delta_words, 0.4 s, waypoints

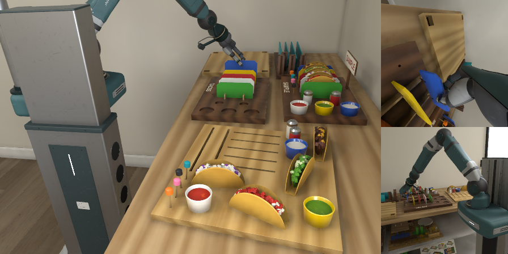R 188 398 1317, 56 76 -34, 29 21 93, 0, tips 15 37 125, 21 53 122, 3 51 119. Base. Camera 495, -3 46 89, 100 6 0

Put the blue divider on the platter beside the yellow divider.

R down 5 away 3 tipaway 0t501515495i500493497m501494496 B500500500
